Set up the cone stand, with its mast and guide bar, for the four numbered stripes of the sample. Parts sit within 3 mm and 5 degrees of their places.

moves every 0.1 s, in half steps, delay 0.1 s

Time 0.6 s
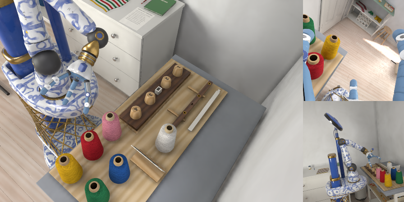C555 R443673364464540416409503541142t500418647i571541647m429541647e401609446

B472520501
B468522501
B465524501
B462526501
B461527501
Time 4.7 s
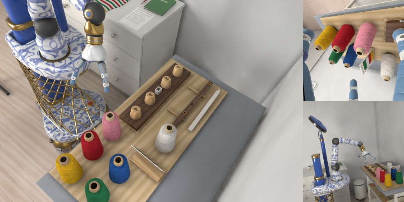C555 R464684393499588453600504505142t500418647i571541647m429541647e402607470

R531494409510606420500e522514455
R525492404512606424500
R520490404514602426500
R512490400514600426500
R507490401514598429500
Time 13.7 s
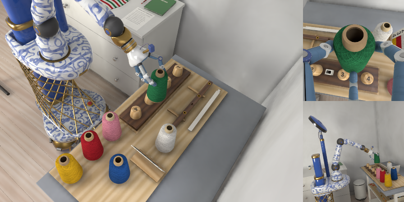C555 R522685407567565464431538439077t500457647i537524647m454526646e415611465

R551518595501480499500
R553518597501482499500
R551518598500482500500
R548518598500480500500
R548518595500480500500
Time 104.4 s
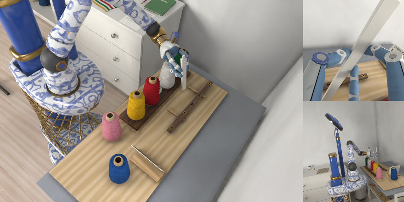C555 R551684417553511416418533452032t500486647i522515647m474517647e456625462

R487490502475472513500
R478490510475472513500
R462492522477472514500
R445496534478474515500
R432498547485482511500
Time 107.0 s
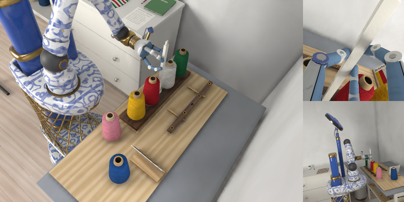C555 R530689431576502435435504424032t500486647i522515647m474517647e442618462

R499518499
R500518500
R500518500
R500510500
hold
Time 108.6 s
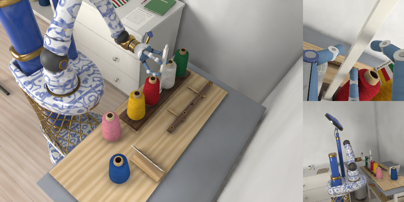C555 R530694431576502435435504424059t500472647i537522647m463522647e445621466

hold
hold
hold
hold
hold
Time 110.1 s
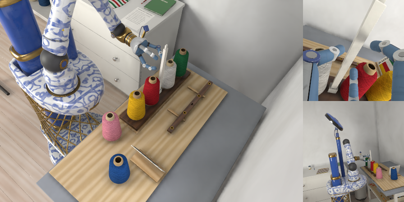C555 R524691438575509435434513426058t500473647i536521647m464521647e439617462

R534474546544510496500
R548474540547510496500
R546476538548510494500
R545476537546508493500
R545478537546508493500
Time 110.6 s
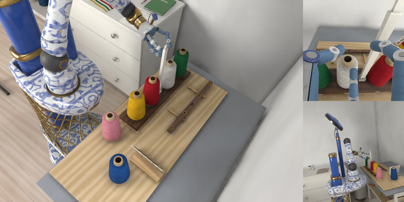C555 R533685450569533436428543445058t500473647i536521647m464521647e436614456

R545478537546506493500
R543478536546506493500
R544480531546506493500
R547486523548506494500
R550500501547506499500
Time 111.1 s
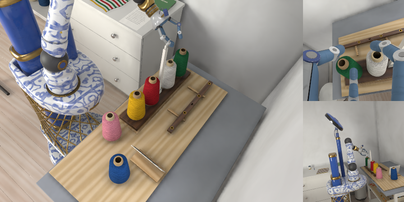C555 R545681459568554450429565473058t500473647i536521647m464521647e439613453

R555516477545506500500
R558534450541508505500
R558546429539508508500
R556552416533508511500e548514473
R554556412531508514500
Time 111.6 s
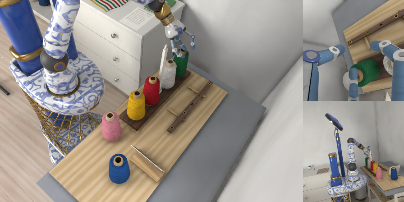C555 R560688450563571469426567505058t500473647i536521647m464521647e447615448

R550558413529510518500
R543558412527512524500
R526554419523512528500
R511550430519514530500
R496544438516518530500
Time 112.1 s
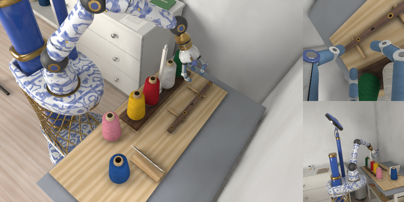C555 R570703428543588482416547528057t500473647i536521647m464521647e464622436

R490542443515520532500
R488542444513522533500
R490544443515522532500
R488544441517524529500
R487542443520526526500
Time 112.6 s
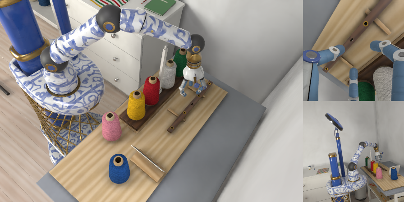C555 R567714415516598488414520546057t500473647i536521647m464521647e478634426

R490534454517522520500
R494524468512516513500
R496512486506508505500
hold
hold
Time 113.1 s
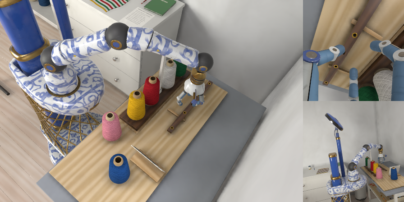C555 R565722405500600500421500562057t500473647i536521647m464521647e485645417

hold
R502516504t500492500i494496499m506497500
R503534508
R503554508t500493500
R502564507i498499500
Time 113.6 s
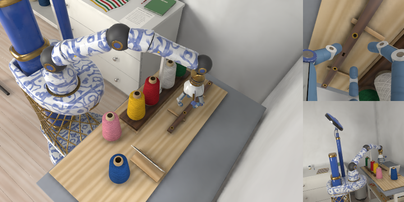C555 R565727406500600500421500562055t500467647i532518646m469519647e486646418

R500566503e514522505
R501558501500500500500e513522506
R500548500
R499534501
R499518501
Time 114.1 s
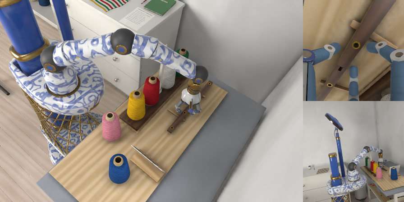C555 R565742407499600500421500562054t500465647i531518646m470518647e490652418

hold
R500500500
hold
Rt500509500i492496500m507495500
Rt500518500
Rt500518500i494496500
hold
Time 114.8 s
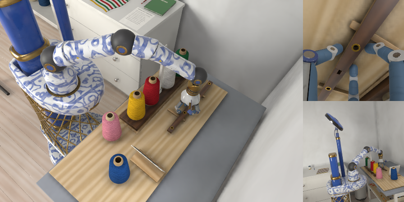C555 R565743407500600500421500562042t500473647i526515647m474515647e490653418

Rt500514498i498497500m503498500
Rt500518495i497494499m504496498
Rt500521493i496491498m505493498
Rt500522490i494488497m506489497
Rt500522487i493484495m506484495
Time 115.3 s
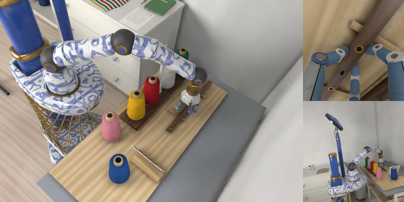C555 R565743407500600500421500562035t500483649i524517648m476518647e490652418

Rt500521485i492481494m507480494
hold
hold
hold
R501478499
R499452499
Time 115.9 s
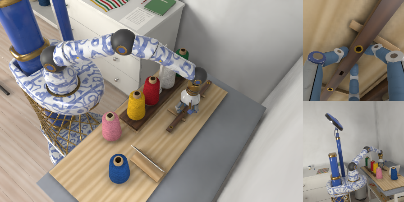C555 R565743407500600500421500562034t500481647i524515647m476515647e490653418

R493424502
R486408504
R476400506
R468398509501500501500
R460398512
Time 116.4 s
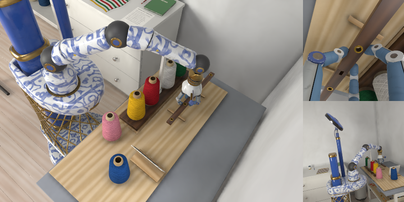C555 R563727408500600500421500561034t500481647i523515647m476515647e484643419

R457398512
R457398512e454450513
R457400512e455456514
R458400514e458460511
R457400512e459464507
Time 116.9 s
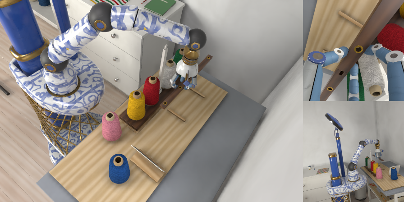C555 R553700411500600500421500562034t500481647i523515647m476515647e471628421

R457400512501498501500e462470506
R457400512
R457398512
R455400514
R453410517500500503500
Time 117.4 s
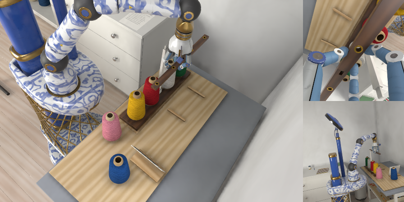C555 R540671415500600501421500561034t500481647i523515647m476515647e460619423

R447426520
R443456525503500503500
R442484526
R460506518
R481514510
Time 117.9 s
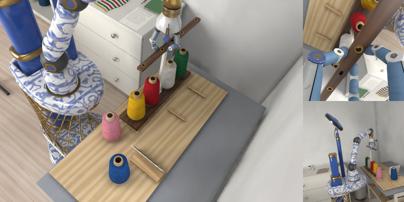C555 R526656420499600502421498561034t500481647i523515647m476515647e448613425

R495512503
hold
R500500500
hold
hold
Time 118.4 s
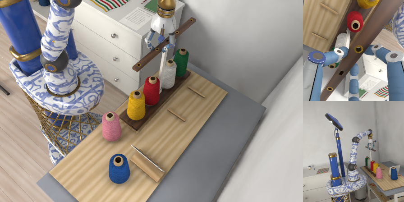C555 R524658422499600502421498561034t500481647i523515647m476515647e445612426

hold
R499506501
R497512503
R497514503
R497514503
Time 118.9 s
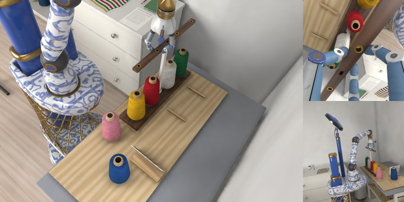C555 R523660422498600502421498561034t500481647i523515647m476515647e445612426

R499512501
R500510500
R499506499
hold
hold
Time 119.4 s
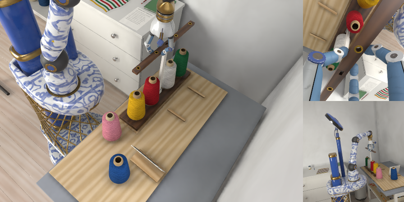C555 R523662422498600502421498561034t500481647i523515647m476515647e444611426

hold
R500504500
R500508500
R500510500
R500510500
R499510499
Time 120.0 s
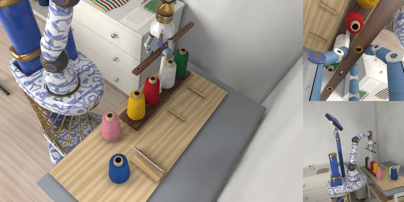C555 R523664422498600502421498561034t500481647i523515647m476515647e444611426

R499508499
R500504500
hold
hold
hold
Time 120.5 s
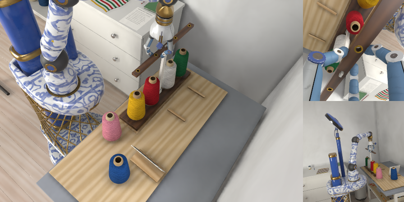C555 R523666422499600502421498561034t500481647i523515647m476515647e443611426

Rt500482500i514508500m486508500
Rt500485497i513508499m487508499
Rt500487496i513508499m487508499
Rt500491499i508505499m492505499
Rt500498502i501500500m499500500
Rt500501503i498498501m502498501
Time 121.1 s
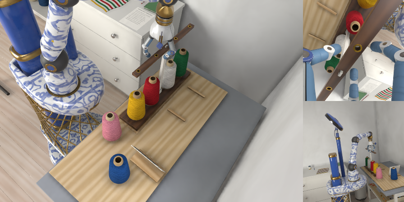C555 R523666422499600502421498561064t500466644i537523646m463522646e443611426

Rt500504502i497497501m503497501
hold
hold
hold
hold
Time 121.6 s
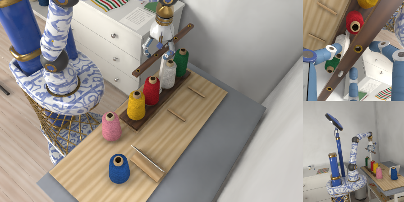C555 R523666422499600502421498561059t500468647i535520647m465520647e443611426

R499478499t500493500m501500500
R496452499t500487500i504502500m496502500
R480436501499500489500t500486500i507504500m493504500
R460430502498500475500
R445432502499500465500
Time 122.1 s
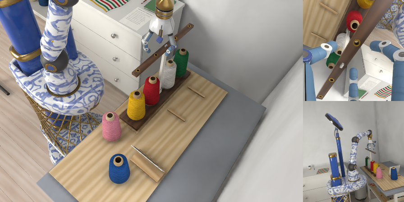C555 R523659422499600502421498561067t500459647i536521647m464521647e441610426

R445440502498500463500t500498500
R456456501497500470500
R468470503499500480500
R483484501501500490500
hold
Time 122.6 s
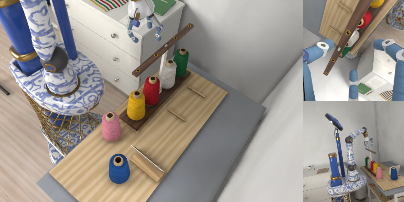C555 R511645423528596500424522561079t500452647i541524647m459524647e414606428

hold
hold
hold
hold
hold
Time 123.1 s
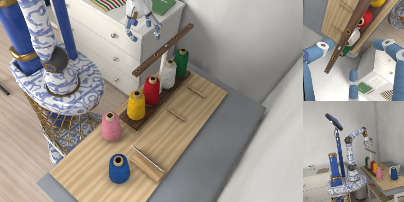C555 R510643423530595501424524561079t500452647i541524647m459524647e413606428

hold
hold
hold
hold
hold
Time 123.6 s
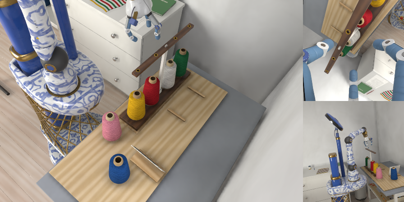C555 R510643423530595501424524561079t500452647i541524647m459524647e413606428

done
